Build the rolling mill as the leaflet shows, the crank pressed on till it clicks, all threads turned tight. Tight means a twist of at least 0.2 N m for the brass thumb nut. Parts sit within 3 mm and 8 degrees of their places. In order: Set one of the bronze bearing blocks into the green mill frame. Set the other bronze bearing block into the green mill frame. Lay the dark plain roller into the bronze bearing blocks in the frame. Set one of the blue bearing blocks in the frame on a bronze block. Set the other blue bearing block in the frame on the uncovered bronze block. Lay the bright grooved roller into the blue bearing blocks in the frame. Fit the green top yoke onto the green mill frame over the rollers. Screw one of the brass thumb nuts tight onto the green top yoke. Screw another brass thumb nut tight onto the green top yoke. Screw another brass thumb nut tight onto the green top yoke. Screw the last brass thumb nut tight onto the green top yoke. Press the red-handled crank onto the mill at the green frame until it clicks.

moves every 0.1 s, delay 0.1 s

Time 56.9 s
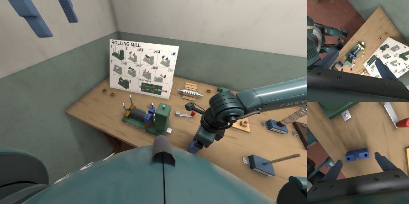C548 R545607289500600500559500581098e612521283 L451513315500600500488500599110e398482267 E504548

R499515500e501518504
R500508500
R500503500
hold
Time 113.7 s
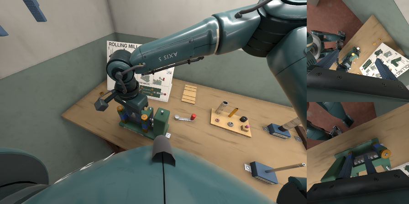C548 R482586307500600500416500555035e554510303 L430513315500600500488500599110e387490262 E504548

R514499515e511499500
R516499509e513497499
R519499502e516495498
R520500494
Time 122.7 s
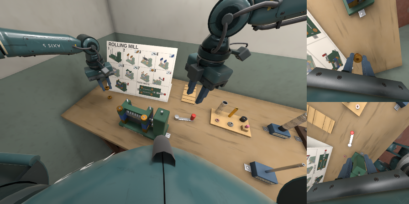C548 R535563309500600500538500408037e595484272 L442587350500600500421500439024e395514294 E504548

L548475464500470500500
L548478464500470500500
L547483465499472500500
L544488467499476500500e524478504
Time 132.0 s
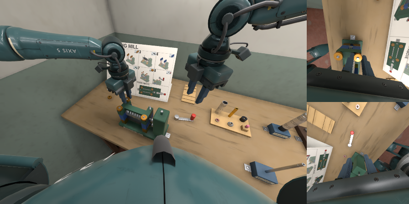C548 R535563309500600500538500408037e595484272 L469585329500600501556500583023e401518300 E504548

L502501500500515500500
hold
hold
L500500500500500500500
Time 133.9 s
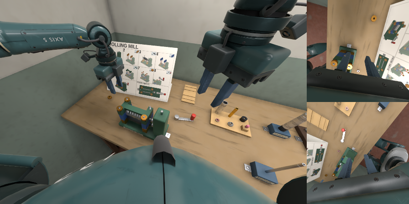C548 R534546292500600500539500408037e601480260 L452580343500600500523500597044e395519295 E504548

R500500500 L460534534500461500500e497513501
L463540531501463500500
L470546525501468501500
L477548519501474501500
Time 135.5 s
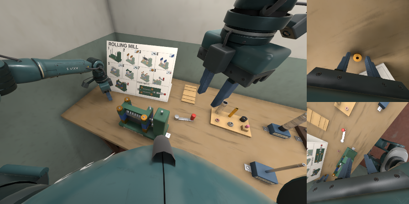C548 R534546292500600500539500408037e601480260 L429616363500600500449500586044e398536300 E504548

hold
L500500500500500500469
hold
hold
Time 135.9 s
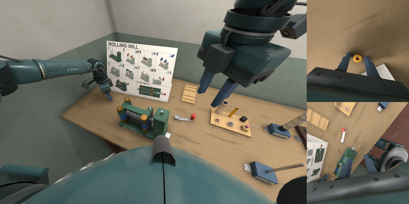C548 R534546292500600500539500408037e601480260 L429617363500600500449500586034e398536301 E504548

hold
hold
hold
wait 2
L501485499
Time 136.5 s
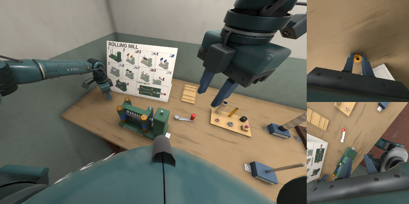C548 R534546292500600500539500408037e601480260 L429617363500600500449500586023e398536300 E504548

L502469498500498500500
L508453495500490500500e495476494
L515445490500482500500e496471493
L525445483500474500500e498470493
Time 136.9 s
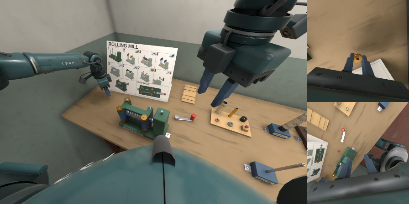C548 R534546292501600500539500408037e601480260 L432602362500600500441500581023e396527298 E504548

L533450477500467500500
L541458472499463500500
L545465469499460500500
L549472466500458500500
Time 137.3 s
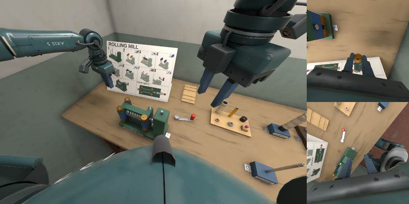C548 R534546292501600500539500408037e601480260 L447582351500600500410500544023e397516296 E504548

L551478465500456500500e519476504
L552483464500456500500e524476506
L553488464499456500500e528476507
L554492464500457499500e533478508
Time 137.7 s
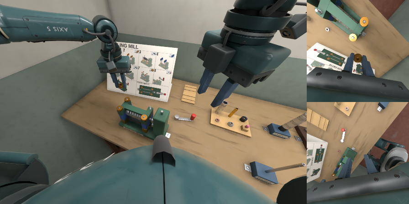C548 R534546292501600500539500408037e601480260 L468573337499600501402499483023e407506299 E504548

L554497463500458499500e537479507
L553503464500460499500e541482507
L549509467500464500500e543485506
L536515475500475499500e534492506
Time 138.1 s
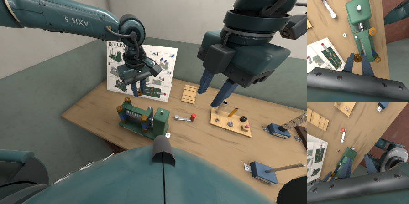C548 R534546292501600500538500408037e601480260 L491573321500600501428500431023e424498302 E504548

L522516485500485499500
L509511494499493499500
hold
hold
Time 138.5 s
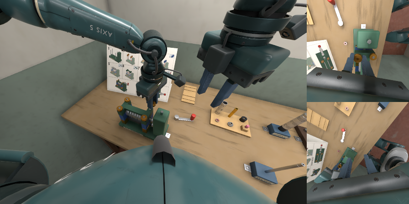C548 R534546292501600500539500408037e601480260 L499579316500600500443500418023e430498303 E504548

L500500500
L499501500
L495503503
L491506506
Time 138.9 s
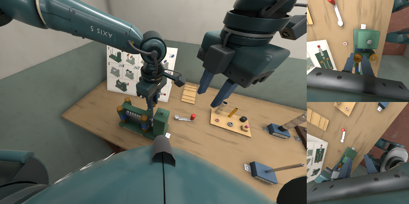C548 R534546292500600500539500408037e601480260 L498579316500600500443500418023e429498303 E504548

L492508505
L496508503
L499507501
L500506500
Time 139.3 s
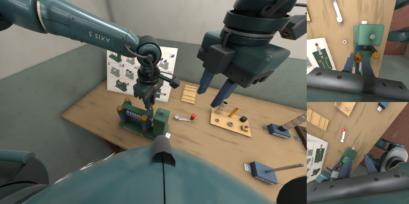C548 R534546292500600500538500408037e601480260 L496582318500600500443500418023e428500304 E504548

L500504500
hold
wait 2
L500502500
L500504500
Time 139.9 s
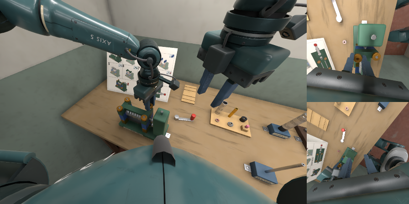C548 R534546292500600500539500408037e601480260 L496583318500600500443500418023e428501304 E504548

L500506500
L500505500500504500500
L500503501500524500500
L500501501500547500500
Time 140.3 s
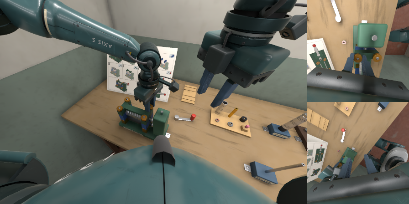C548 R534546292500600500539500408037e601480260 L496585318500600500438500422023e428502305 E504548

L501501501500558500500
L501501501500561500500
L501501501500562500500e496512504
L501501501500558500512
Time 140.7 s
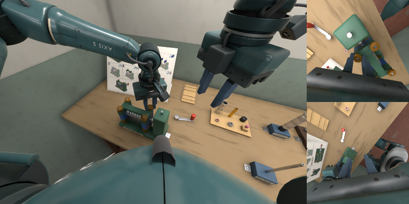C548 R534546292501600500539500408037e601481260 L496585318500600500400500493023e426508307 E504548

L501500501500537500500
L501499501
L497499501
L494499500
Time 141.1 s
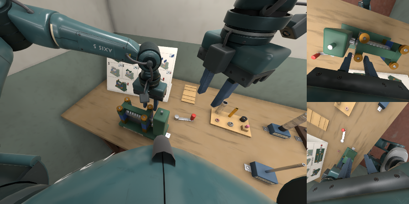C548 R534546292500600500539500408037e601480260 L496585318500600500407499536035e425509308 E504548

L492500495
L491500489
L487500490
L483500497
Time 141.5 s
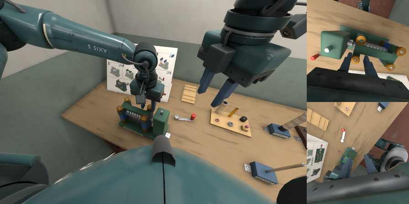C548 R534546292500600500539500408037e600480260 L493585315500600501407500536036e421509306 E504548

L481500506
L484500514
L493500518500500500500
L502500522
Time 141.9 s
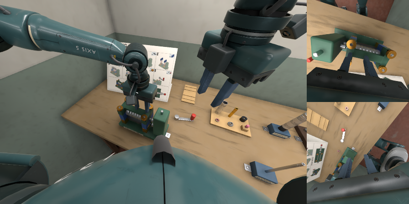C548 R534546292501600500538500408037e601480260 L487585317499600500407500536035e416510305 E504548

L509500522
L512499517
L516499510e514497504
L520499503
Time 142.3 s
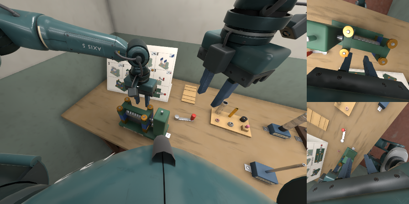C548 R534546292501600500539500408037e601480260 L489585324499600500407499536034e420511307 E504548

L520499494
L515499489
L507500483
L499500480
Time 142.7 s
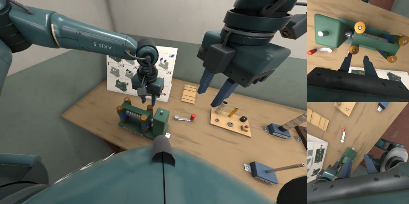C548 R534546292500600500539500408037e601480260 L495585322500600501407499536035e425510308 E504548

L493500480
L490499483
L487500490
L482500497
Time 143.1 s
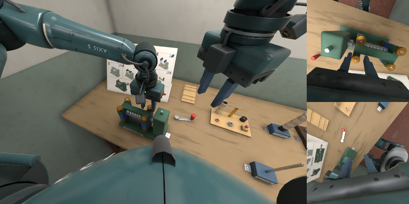C548 R534546292500600500539500408037e600480260 L493585315500600500407500536036e421509306 E504548

L481500506
L484500514
L493500518
L502500521
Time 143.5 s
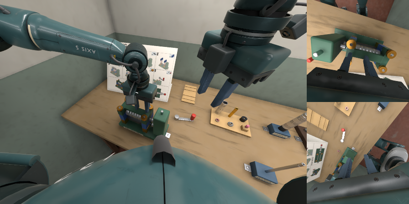C548 R534546292501600500538500408037e601480260 L487585317500600499407500537035e416510305 E504548

L509500522
L512499518
L516499512
L520499505
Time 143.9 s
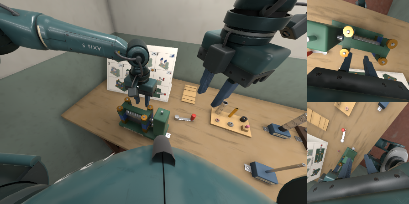C548 R534546292501600500539500408037e601480260 L489585324499600500407499536034e420511307 E504548

L522499497
L519500492
L510501484
L502501479500500500478
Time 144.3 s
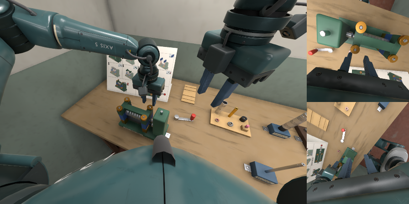C548 R534546292501600500539500408037e601480260 L497585323500600500407500536035e426511308 E504548

L499500485e498494497
L499500495e499495498
hold
hold
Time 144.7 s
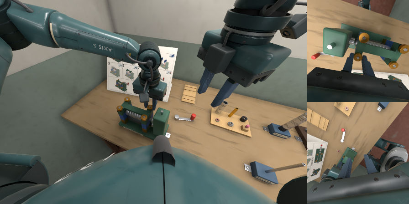C548 R534546292500600500539500408037e601480260 L496585318499600500407499536024e425509308 E504548

hold
L501500499499522500500
L501501499499545500500
L501501499499555499500
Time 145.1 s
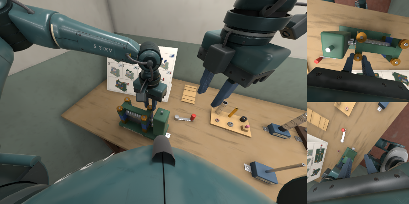C548 R534546292501600500539500408037e601480260 L496585318499600500422499562024e425511308 E504548

L500501499499556499500
L500500499499555500500e497508502
L500500499499555500500
L500500499499555500500
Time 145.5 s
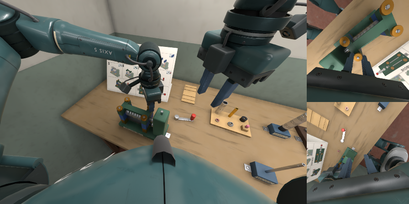C548 R534546292500600500539500408037e601480260 L496585318499600501491499600024e424515309 E504548

L500500500499556500500e498507502
L500500500499556500500
L500500500500555500500
L500500500500555500500
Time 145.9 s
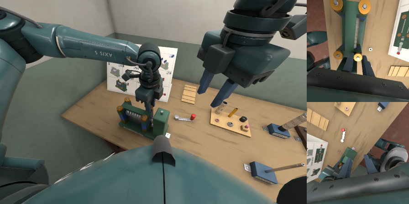C548 R534546292500600500539500408037e601480260 L496585317500600501566500575024e423518310 E504548

L500500501500555500500
L501500501499555500500e499505501
L501500501499555500500
L501500501500555500500
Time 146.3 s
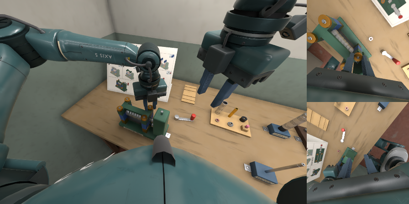C548 R534546292501600500538500408037e601480260 L496585317500600500600500505024e423521311 E504548

L501500501500555499500
L501500501500556499500e498503500
L500500500500491500500
hold
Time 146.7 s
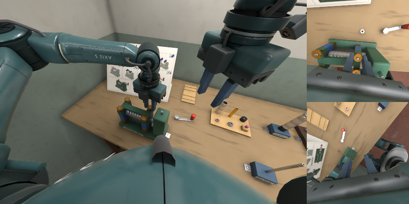C548 R534546292501600500538500408037e601480260 L496585317500600500590500457025e422522311 E504548

hold
hold
hold
L501500500500510500500
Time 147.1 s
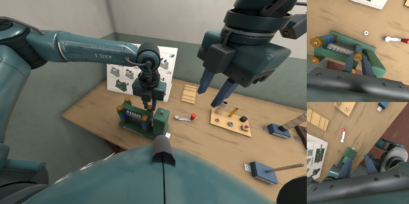C548 R534546292500600500539500408037e601480260 L496585317499600500597501475023e422522311 E504548

L502499501500519499500
L502499501500516499500
hold
hold
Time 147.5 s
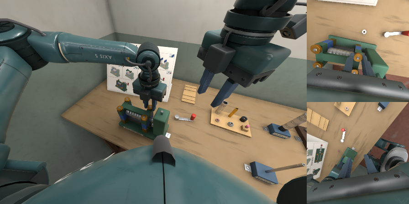C548 R534546292501600500539500408037e601480260 L496585317500600500591500459024e422523311 E504548

R514500499 L502499500500502500513
R530500498e529521493
R545500497e541531486
R551500497e542537481 L500498500
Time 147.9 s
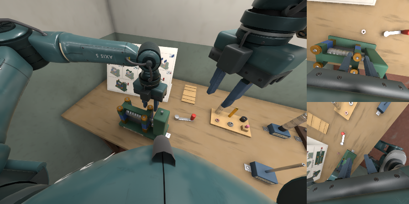C548 R545546291500600500539500408037e611488257 L496585317500600500591500458037e422523311 E504548

R544500497e534536483 L500489500
R532500498 L501478500500498500509
R517500499 L505476501500488500500
L509481502500476500500
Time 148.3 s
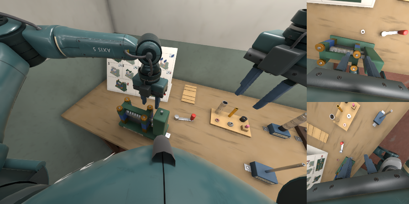C548 R559546290500600501539501408037e622499251 L497578318500600500593500464046e423519310 E504548

L515485503500464500500
L519488503500456500500
L522492503500453500500
L522496504500452500500
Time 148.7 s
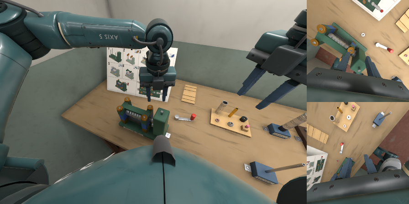C548 R559546290500600500539500408037e622499251 L505573319500600500597500522046e430515311 E504548

R500500500 L521500504500452501500e524490500
L521503503501452500500e523490499
L521505503501452500500e521493499
L519507503500452500500e521495499
